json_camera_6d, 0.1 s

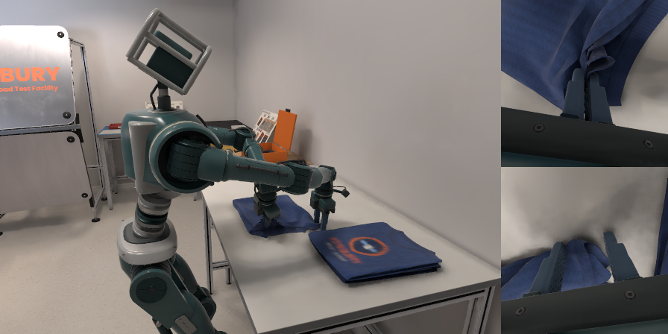R 270 221 1246, -3 93 36, 28 35 -89, 44. L 60 208 1202, 2 74 67, 48 58 -66, 4. Base. Camera 581, -1 -96 -28
{"right": {"position": [0.270, 0.221, 1.246], "rotation": [0.959, -0.076, 0.273, 0.282, 0.351, -0.893], "gripper": 0.044}, "left": {"position": [0.060, 0.208, 1.202], "rotation": [0.877, -0.334, 0.344, 0.479, 0.582, -0.657], "gripper": 0.004}, "base": [0.000, 0.000, 0.000]}

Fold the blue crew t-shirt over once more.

{"right": {"position": [0.270, 0.222, 1.246], "rotation": [0.959, -0.082, 0.271, 0.283, 0.345, -0.895], "gripper": 0.041}, "left": {"position": [0.060, 0.208, 1.202], "rotation": [0.877, -0.334, 0.345, 0.479, 0.583, -0.656], "gripper": 0.000}, "base": [0.000, 0.000, 0.000]}
